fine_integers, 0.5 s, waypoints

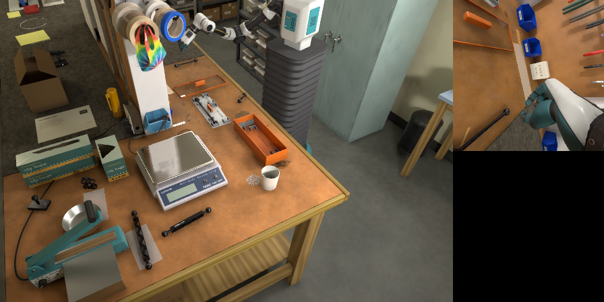R 551 -486 140, 16 -47 -87, 94 34 -1, 6, tips 15 32 125, 15 62 125, 6 44 74, -9 40 66, -21 39 60. Base. Camera 1631 1224 1120, -47 -55 -69, -76 65 0
55078,-48573,14005,15458,22021,-4163,639,1509,3156,12450,1531,6220,12514,610,4369,7449,-948,3998,6632,-2088,3886,5992,0,0,0

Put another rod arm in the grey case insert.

55072,-48324,14118,15451,22017,-4197,668,1451,3193,12435,1501,6217,12511,603,4376,7466,-951,4007,6638,-2065,3877,5991,-873,-1676,-496
